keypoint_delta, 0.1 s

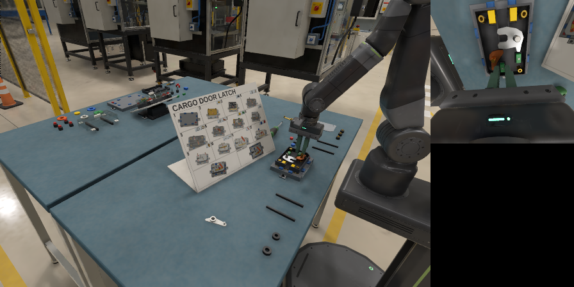R 346 498 788, 0 100 -1, -80 1 60, 12. Base. Camera 553, 1 52 86, 100 -2 0

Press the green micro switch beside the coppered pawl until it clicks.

R500500500490501507509500493 B500500500
